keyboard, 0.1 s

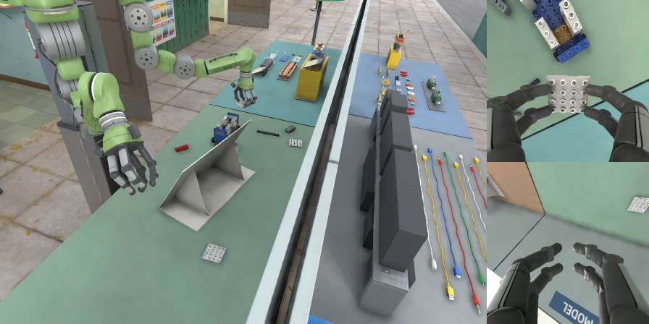R -219 488 530, 45 67 -59, 36 47 81, 16, tips 18 -16 147, 18 16 147, -18 16 146, -18 -16 146. L 40 739 1481, 1 100 1, -60 0 80, 46, tips 19 32 134, 18 -31 132, -18 -32 132, -18 32 133. Base. Camera 880, 3 61 79, 100 -5 0

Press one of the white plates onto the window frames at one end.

L> a14 r1 s12 q7 x15
